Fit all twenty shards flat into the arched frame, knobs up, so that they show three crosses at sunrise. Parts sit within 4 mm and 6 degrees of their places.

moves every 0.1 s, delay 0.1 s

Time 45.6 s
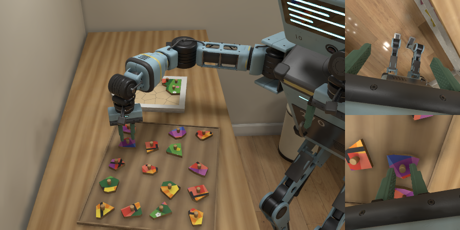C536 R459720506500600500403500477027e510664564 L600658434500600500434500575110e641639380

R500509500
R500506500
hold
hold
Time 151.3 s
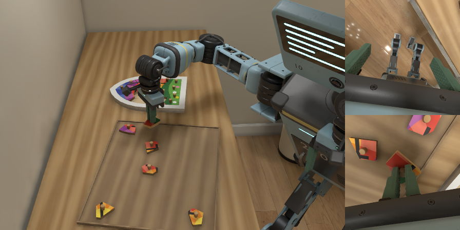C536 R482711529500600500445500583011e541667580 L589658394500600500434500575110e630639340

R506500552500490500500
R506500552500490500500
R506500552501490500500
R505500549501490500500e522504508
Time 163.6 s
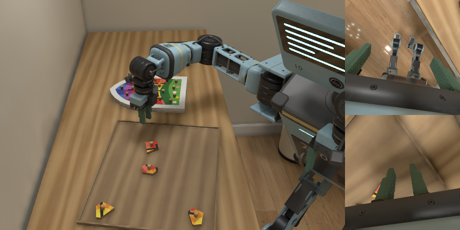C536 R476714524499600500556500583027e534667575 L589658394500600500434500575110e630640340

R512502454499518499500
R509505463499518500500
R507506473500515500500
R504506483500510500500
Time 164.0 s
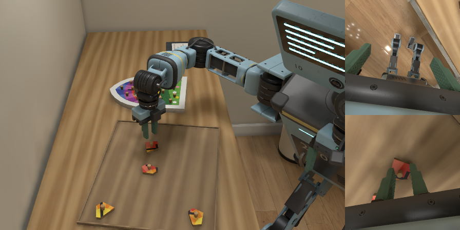C536 R480716506500600500576500565027e525666569 L589658394500600500434500575110e630640340

R502505492499506500500
R501503497
hold
hold
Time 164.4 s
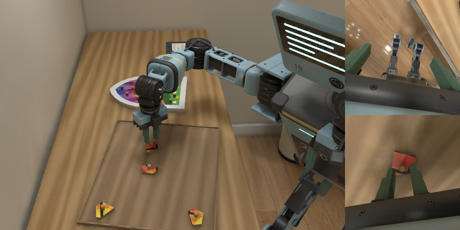C536 R481717502500600500581500559027e523666566 L589658394500600500434500575110e630640340

R500504500
R500508499
R500510499
R499509500
R499507500
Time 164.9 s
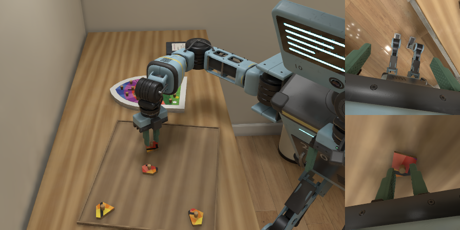C536 R481721502500600500581500559027e523666566 L589658394500600500434500575110e630640340

R500504500
hold
hold
R500500500500500500480
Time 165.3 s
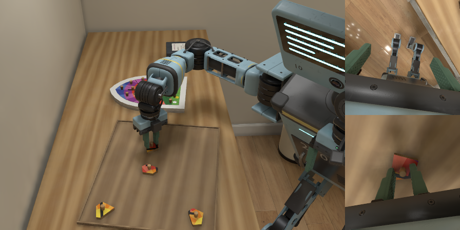C536 R481722502500600500581500559027e523666566 L589658394500600500434500575110e630640340

hold
hold
hold
hold
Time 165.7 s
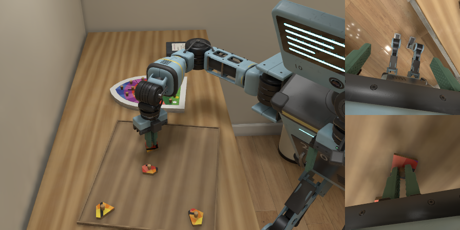C536 R481722502500600500581500559011e523666566 L589658394500600500434500575110e630640340

R500500500500500500496
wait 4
R500490500
R500480501500499500500
R500477502500495500500
R500479504501489500500
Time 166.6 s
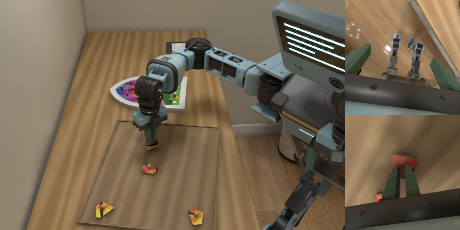C536 R481716503500600500579501562011e523666566 L589658394500600500434500575110e630640340

R500485507501485500500
R499491511500483500500
R499496514500482500500
R499499516500481500500
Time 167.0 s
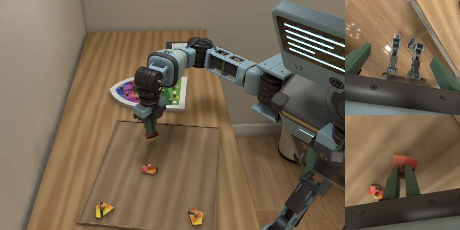C536 R481711507500600500561500579011e525666568 L589658394500600500434500575110e630640340

R499501516500481500500
R498500517500482500500
R498500517500482500500e508504507 Le500499500
R499500516500482500500
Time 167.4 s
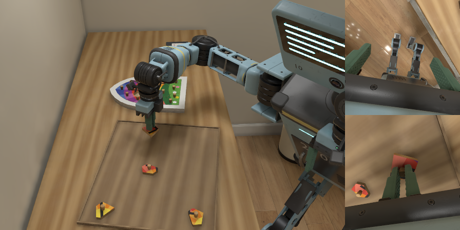C536 R480711514500600500536500593011e530666572 L589658394500600500434500575110e630640340

R499500515500481500500
R499501517501481500500
R499500517501482500500
R499500516500482500500
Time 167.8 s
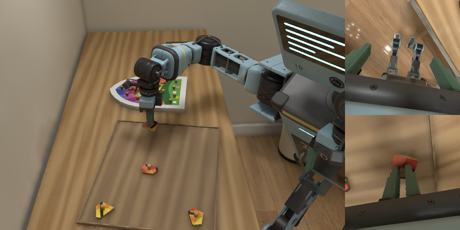C536 R480711521500600500509500600011e533667575 L589658394500600500434500575110e630640340

R498500516500482500500
R498500516500482500500
R499500516500482500500
R499500516500481500500
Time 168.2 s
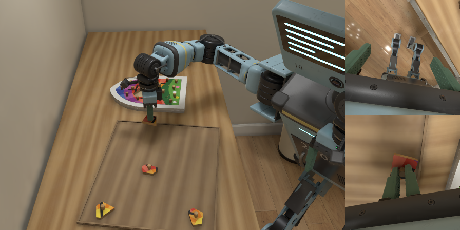C536 R479711528500600500481500598011e537667577 L589658394500600500434500575110e630640340

R499500516500481500500
R499500516500482500500e507504505
R499500516500482500500
R499500516500482500500
